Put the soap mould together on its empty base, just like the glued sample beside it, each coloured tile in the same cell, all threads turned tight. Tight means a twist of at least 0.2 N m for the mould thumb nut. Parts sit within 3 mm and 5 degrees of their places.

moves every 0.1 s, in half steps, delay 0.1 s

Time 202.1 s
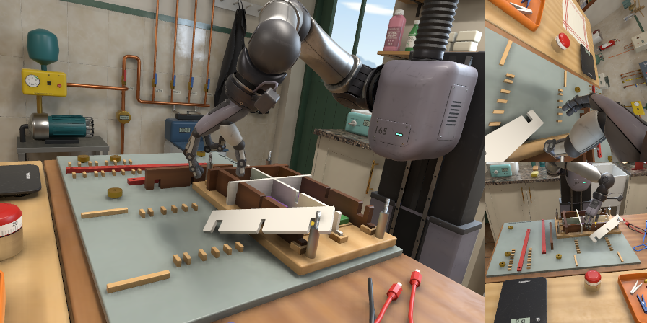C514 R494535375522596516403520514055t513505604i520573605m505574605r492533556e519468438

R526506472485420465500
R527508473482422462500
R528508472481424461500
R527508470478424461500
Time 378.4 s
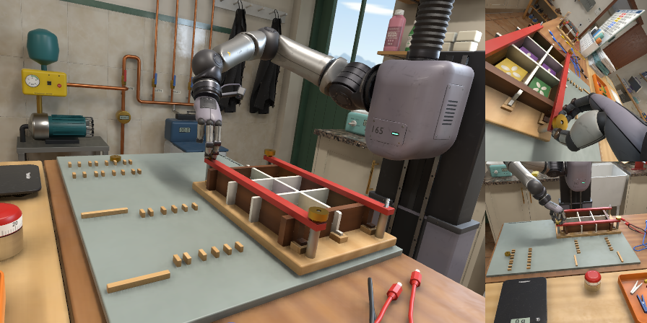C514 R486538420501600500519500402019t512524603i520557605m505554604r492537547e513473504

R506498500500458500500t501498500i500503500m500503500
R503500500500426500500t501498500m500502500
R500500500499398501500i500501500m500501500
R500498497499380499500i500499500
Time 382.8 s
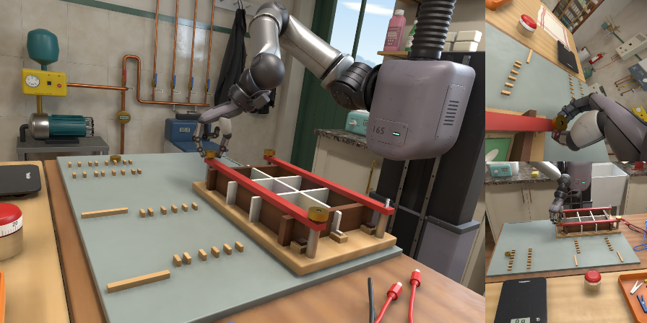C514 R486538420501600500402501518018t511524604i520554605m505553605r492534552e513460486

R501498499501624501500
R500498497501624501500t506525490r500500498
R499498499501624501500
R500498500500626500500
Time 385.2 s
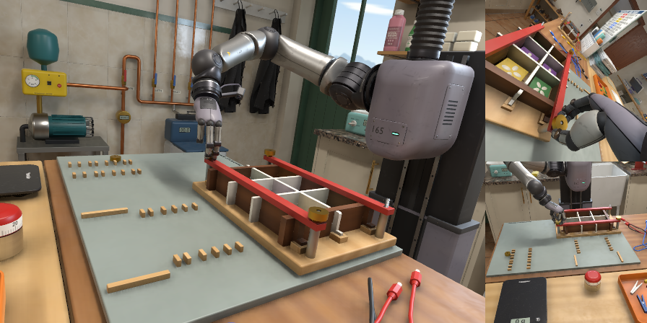C514 R486539419501600501519501402018t513524604i520555606m505554605r492536547e513473503

hold
hold
R507498502499496501500t505519494i498489496m499492497
R507498502500492500500t502506499i499496499m500497499
R507498502500476500500t500499500i500501500m500501500
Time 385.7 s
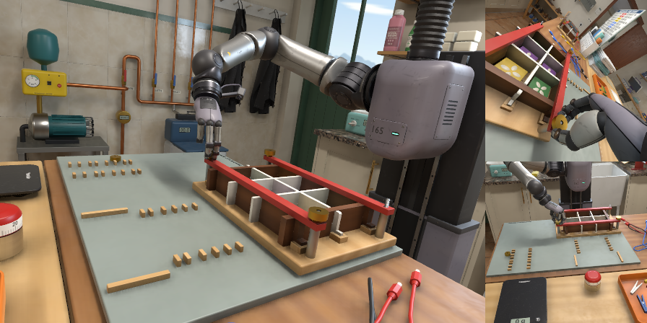C514 R486539419500600500519500402018t513524604i520555606m505553605r492536547e513473504

R504500502500458500500t500498500i500502500m501502500
R504500502499426501500t500497500i500503500m500503500
R501500501499396501500t501496500i500504500m500504500
R501498499499378501500i500504500m500504500r500499504
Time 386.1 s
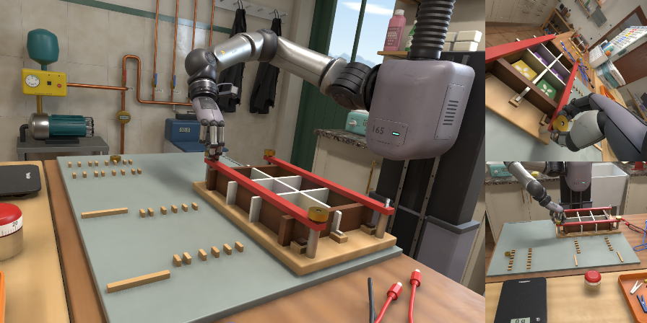C514 R486539420500600501542501409023t512521604i520558606m505557606r492536547e511475500

R501498499500372500500t500498500i500502500m501503499r500498505
R503498497500372500500m500501499r500498506
R503498497500372500500r500499504
R503498497500372500500m500499500r500500503
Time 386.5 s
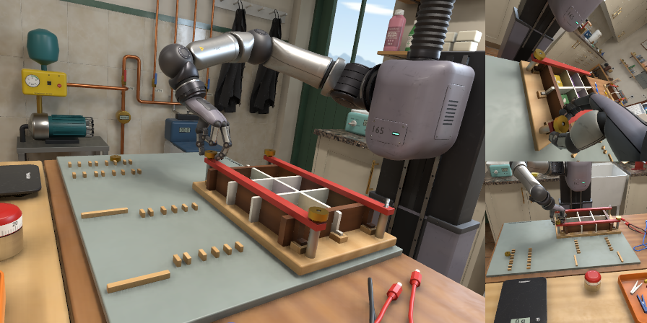C514 R486539420500600500593500464030t513518604i520561606m505561605r492534552e505478483

R503498500501372499500r500500502
R503498500501372499500i500499499
R503498500501372501500
R501498499501372501500e520460450
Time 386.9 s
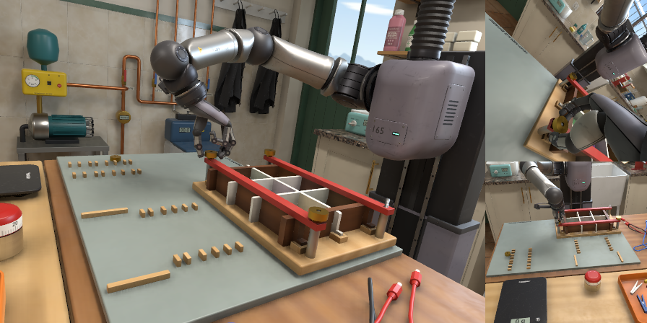C514 R486539420501600500591499542030t513518604i520561606m505560605r492534555e504479467

R501496499501372501500e528438456
R501496501501372501500e528434472
R501498501500372500500
R501498501500372500500
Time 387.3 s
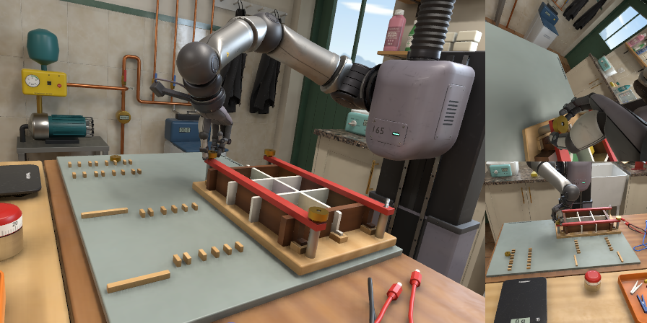C514 R486539419500600500533500594029t513518604i520560605m505560605r492534555e508470459

R503498500500372500500
R503498500500372500500
R504498499500372500500
R503498500500372500500
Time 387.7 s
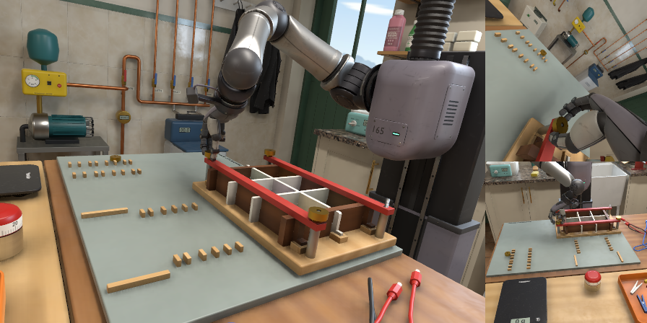C514 R486539420500600500455500589029t513518604i520560605m505560605r492534555e511463465

R503498500500372500500
R503498500501372499500
R503498497500372500500
R503498497500372500500
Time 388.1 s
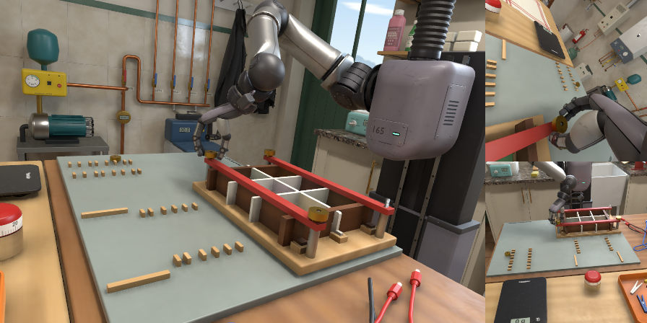C514 R486539420500600500404500529029t513518604i520560605m505560605r492534555e512461481

R503498500500374500500
R503498500500374500500e520548606
R503500500500382500500
R500498497499416501500e514522546
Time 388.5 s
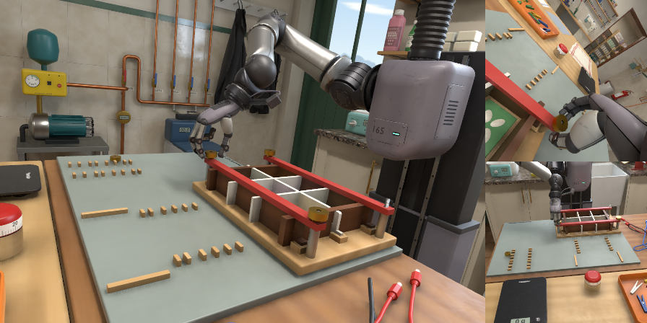C514 R486539420501600501412501452029t513518604i520560605m505560605r492534555e515466501

R499498499499458501500
R500498497
R501498499500498500500
hold
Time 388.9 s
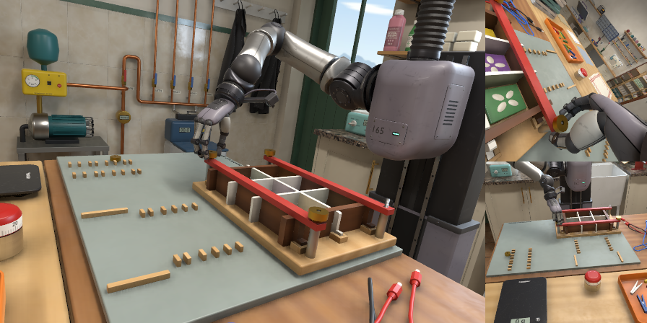C514 R486539420500600500436500423029t513518604i520560605m505560605r492534555e517469507

hold
R501500499500502500500t500503500i500498500m500497500
R501500499500506500500t500510500i500490500m500490500
R501500499500512500500t500506499i499499500m500498500
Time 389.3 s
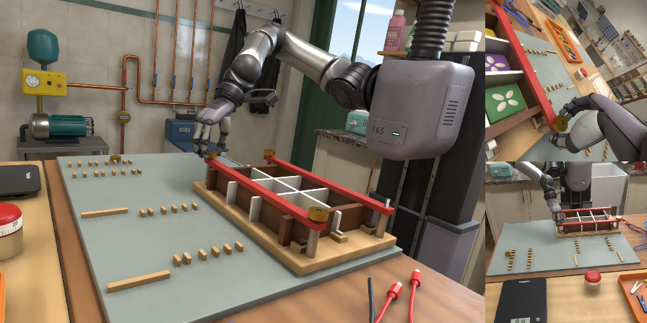C514 R486539420500600500436500424028t513519604i520560605m505559605r492534555e517469507

R501498499500522500500t501513497i499495499m500495498r500500498
R501500499500542500500t502521492i498492497m499491495
R501498499500564500500t503522492i499489497m499489496r500500497
R501498499501590501500t502523491i498488496m499488495
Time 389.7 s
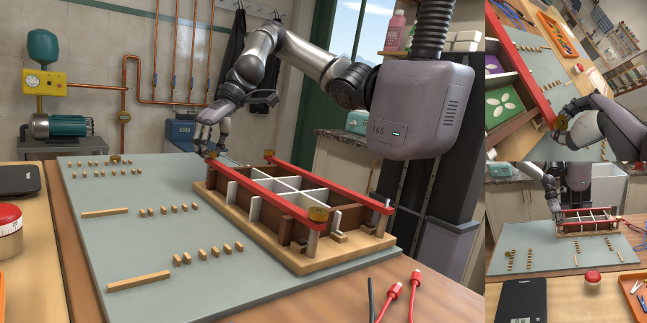C514 R486539420500600500426500433020t513524604i520557605m505556605r492534554e516468505

R499498499501608501500t501515495i499492498m500491497r500500498
R499498499501618501500r500500498
R499498499499622501500t501518494i499491498m500491497r500500498e485476390
R500498500499622501500t502521492i498491497m500490496r500500498
